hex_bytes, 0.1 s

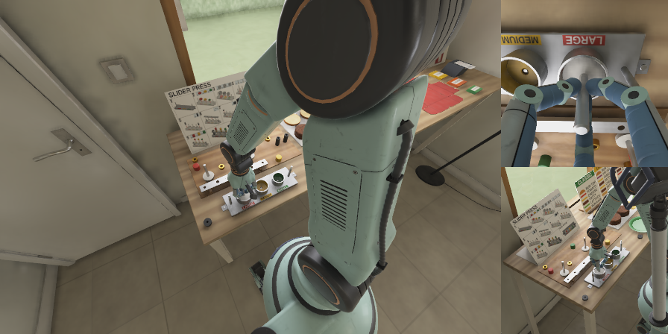R -30 594 305, 2 100 0, -100 2 4, 6, tips 0 -12 146, 9 5 146, -9 5 146. Base. Head -30 55. Camera 670, 0 82 58, 100 0 0

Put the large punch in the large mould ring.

8007FF807800800800FFF800800800800800800800800800800800800800800
